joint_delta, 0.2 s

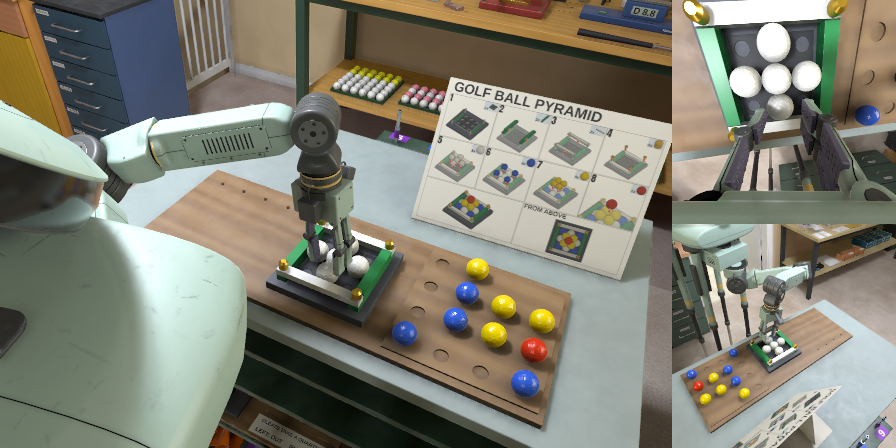R joints -40 101 67 117 66 98 -63, 585 -165 93, -4 -11 -99, -33 -94 12, 44. Torso joints 593. Base. Camera -51 -296 703, 75 14 -64, 22 -98 4

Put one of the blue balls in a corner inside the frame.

R530532492491479498450507 B500500500
